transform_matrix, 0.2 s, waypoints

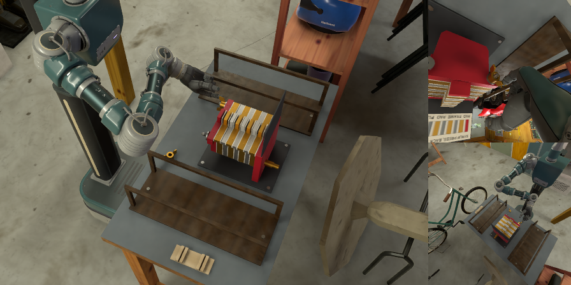R 468 88 1010, 100 1 0, -1 42 -91, 49, tips 15 5 124, 14 94 125, 6 44 74, -10 40 66, -22 39 59. Base. Camera 833 -764 2048, -23 52 -82, 91 41 0
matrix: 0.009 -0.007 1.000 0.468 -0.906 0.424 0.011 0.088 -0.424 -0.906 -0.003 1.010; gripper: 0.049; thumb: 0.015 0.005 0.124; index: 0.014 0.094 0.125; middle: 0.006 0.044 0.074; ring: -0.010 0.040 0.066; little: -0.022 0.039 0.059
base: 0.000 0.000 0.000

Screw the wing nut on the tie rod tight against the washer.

matrix: 0.007 -0.003 1.000 0.468 -0.908 0.419 0.008 0.085 -0.419 -0.908 0.001 1.013; gripper: 0.034; index: 0.017 0.067 0.124; ring: -0.010 0.041 0.065; little: -0.021 0.039 0.059
